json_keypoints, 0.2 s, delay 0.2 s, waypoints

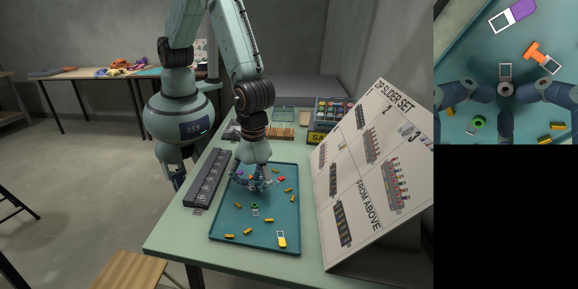R 501 -63 26, 0 0 -100, 56 83 0, 24, tips 0 -20 133, 17 10 132, -17 10 132. Base. Camera 878 -403 433, -75 46 -48, 56 82 -8
{"arm": {"points": [501.3, -62.4, 145.7, 488.7, -80.8, 25.8, 513.3, -44.3, 25.7], "thumb": [0.0, -19.9, 132.8], "index": [17.4, 10.1, 132.3], "middle": [-17.4, 9.9, 132.2]}, "base": [0.0, 0.0, 0.000]}

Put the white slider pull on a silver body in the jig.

{"arm": {"points": [501.1, -62.4, 138.5, 488.9, -81.1, 18.5, 513.3, -44.0, 18.5], "thumb": [0.0, -19.8, 132.0], "index": [17.7, 10.2, 132.5], "middle": [-17.7, 10.0, 132.4]}, "base": [0.0, -0.3, -0.001]}
